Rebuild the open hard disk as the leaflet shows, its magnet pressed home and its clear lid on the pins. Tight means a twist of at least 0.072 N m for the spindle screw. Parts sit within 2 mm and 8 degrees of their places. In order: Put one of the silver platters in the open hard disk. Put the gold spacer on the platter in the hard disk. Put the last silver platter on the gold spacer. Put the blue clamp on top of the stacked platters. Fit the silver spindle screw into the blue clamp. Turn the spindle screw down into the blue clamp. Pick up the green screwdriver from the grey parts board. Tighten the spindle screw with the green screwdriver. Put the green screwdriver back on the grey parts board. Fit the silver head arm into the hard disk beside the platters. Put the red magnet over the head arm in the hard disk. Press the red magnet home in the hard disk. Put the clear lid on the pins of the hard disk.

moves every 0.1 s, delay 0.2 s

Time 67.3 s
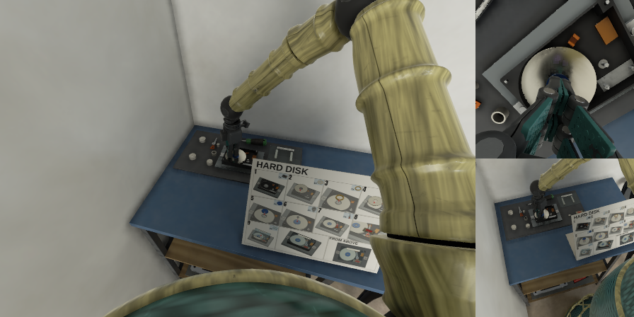C546 R497663414500600500527500404000e556518356 E492546

hold
hold
hold
R500500500500500500500
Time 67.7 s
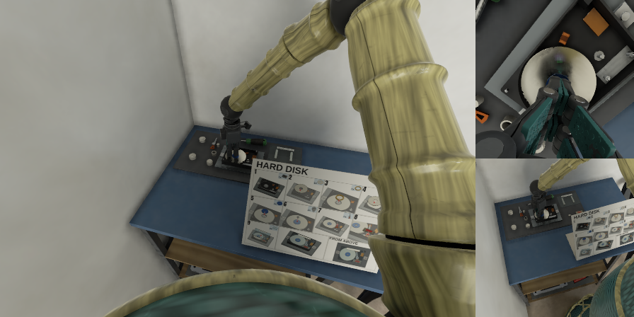C546 R497663414500600500517500401000e555518355 E492546

hold
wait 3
R499499500500500500513
R499498500
R499499499500499500500
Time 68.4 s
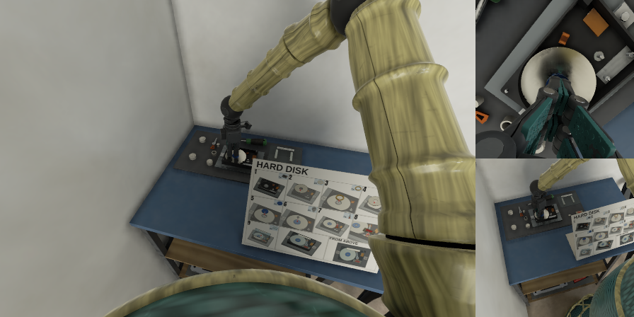C546 R497663414500600500517500401000e555518355 E492546

R499501499
hold
hold
hold
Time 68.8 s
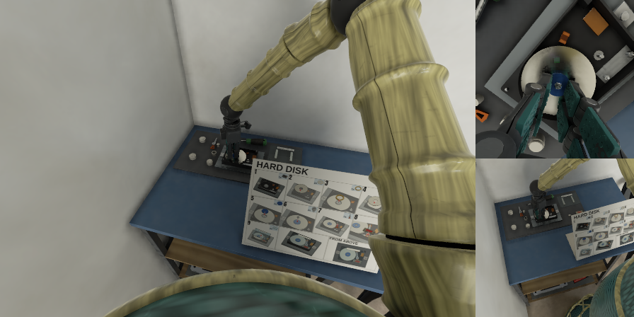C546 R497663414500600500517500402019e555518355 E492546

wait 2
R500498500500500500511
R500495500
R500491499500500500519
R500487499
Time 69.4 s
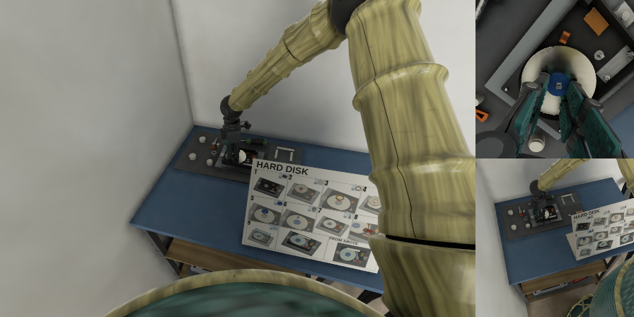C546 R497662414500600500517500402030e555517355 E492546

R500488500
R500494500
hold
hold
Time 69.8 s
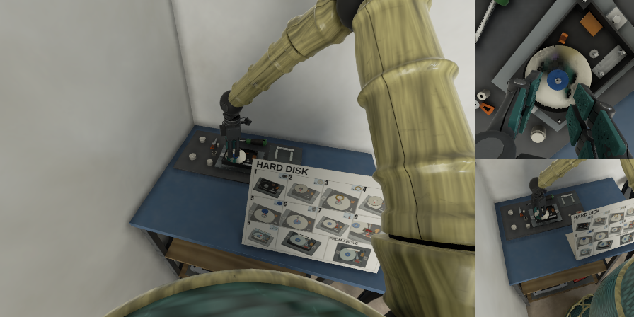C546 R497658414500600500517500402044e556515354 E492546

hold
R508498507501502505516
R516497515503504511500
R526497523505507518500
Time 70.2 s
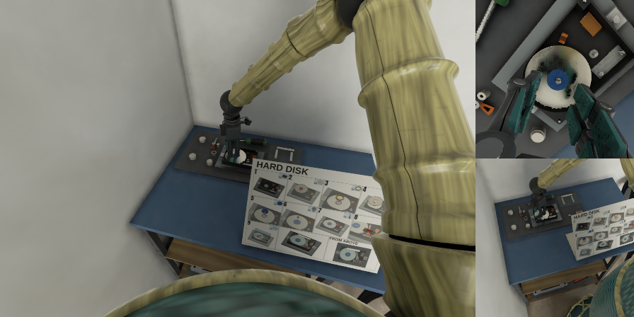C546 R498658415497600500516501401045e559515354 E492546

R531496527506508522500
R533495530507509523500e579525494
R532495530508509523500e576531491
R530496530508509522500
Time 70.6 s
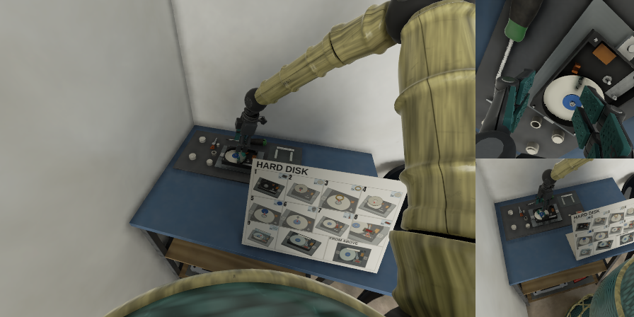C546 R510656426470595511504512401060e588522352 E492546

R531497530509509522500
R528499526509508519500
R522502519507506514500
R511501511505503509500e530532491
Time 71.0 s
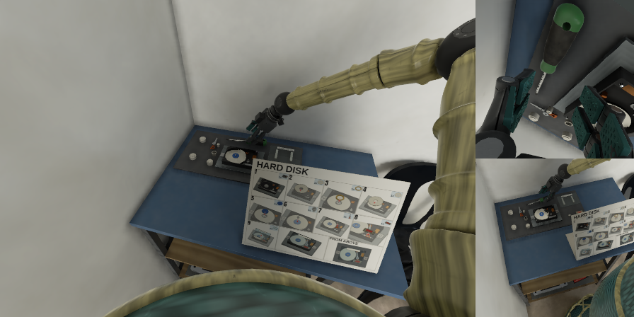C546 R523656437446580527486523404060e617541346 E492546

R503500504e516518495
Re506507498
hold
hold
